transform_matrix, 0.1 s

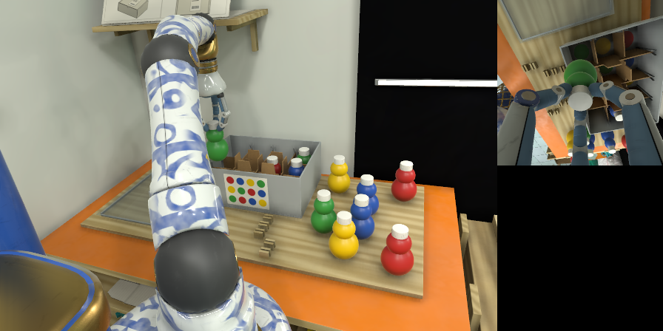R 588 258 258, 1 2 -100, 71 -70 -1, 26, tips 0 -21 146, 19 11 146, -17 10 146. Base. Camera -252 -242 617, 80 39 -45, 39 -92 -9
matrix: 0.702 0.712 0.009 0.588 0.712 -0.702 0.021 0.258 0.021 -0.008 -1.000 0.258; gripper: 0.026; thumb: 0.000 -0.021 0.146; index: 0.019 0.011 0.146; middle: -0.017 0.010 0.146
base: 0.000 0.000 0.000

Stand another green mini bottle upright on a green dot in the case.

matrix: 0.684 0.730 0.018 0.598 0.729 -0.684 0.033 0.276 0.036 -0.010 -0.999 0.257; gripper: 0.011; thumb: 0.000 -0.008 0.141; index: 0.003 0.001 0.138; middle: -0.002 0.001 0.138
